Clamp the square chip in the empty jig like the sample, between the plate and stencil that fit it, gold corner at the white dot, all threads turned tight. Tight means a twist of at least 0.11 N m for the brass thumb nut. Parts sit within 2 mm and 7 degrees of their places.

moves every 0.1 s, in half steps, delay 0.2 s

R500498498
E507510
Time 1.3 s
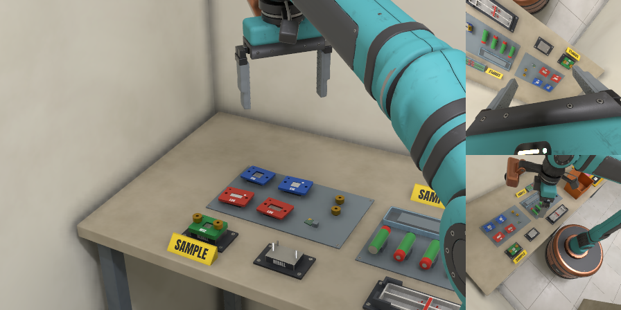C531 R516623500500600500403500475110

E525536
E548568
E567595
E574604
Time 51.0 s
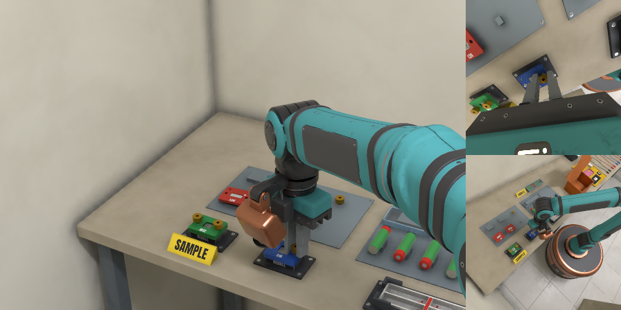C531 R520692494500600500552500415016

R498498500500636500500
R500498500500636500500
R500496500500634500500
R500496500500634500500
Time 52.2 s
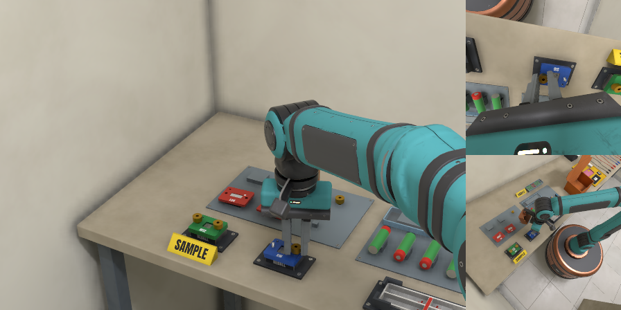C531 R520692494500600500406500535016

R500496500500636500500
R500496500498634499500
R500496500498634499500
R500496500498634499500
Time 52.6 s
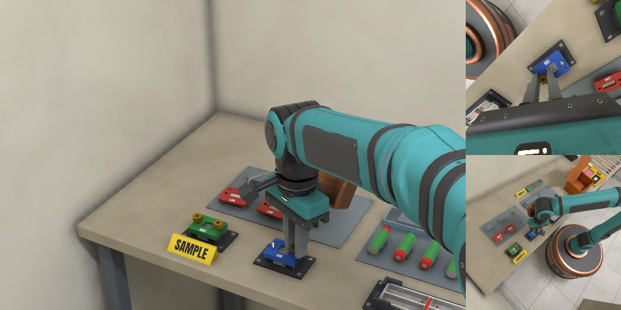C531 R520692494499600500473500596016

R500496500500636500500
R500496500500632500500
R500496500500618500500
R500496500500596500500
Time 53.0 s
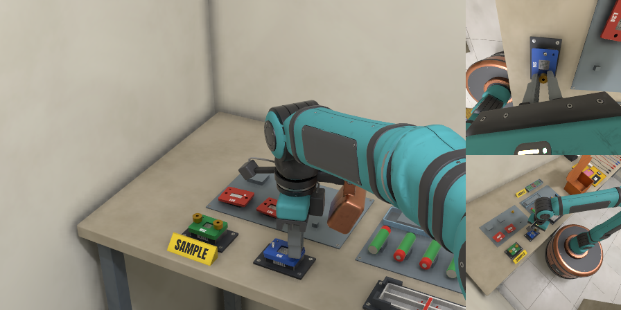C531 R520692494500600500543500590016

R500496500500560500500
hold
hold
hold
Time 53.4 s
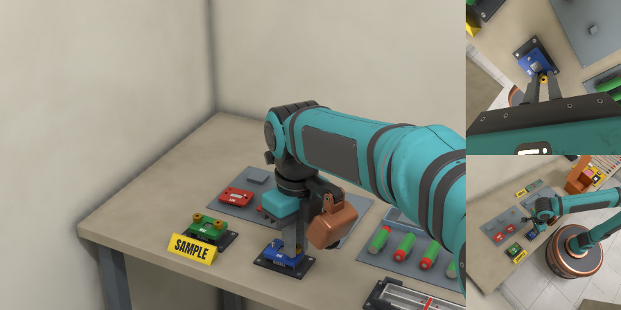C531 R520692494500600500583500555016

hold
R501496498500484500510
R501496498500464500500
R501496498500426500500
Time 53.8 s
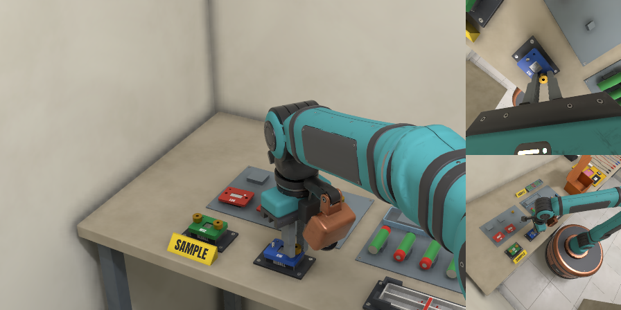C531 R520692494500600500583500556026

R500498497500394500500
R499498499500374500500
R499498498500368500500
R502498499502366499500
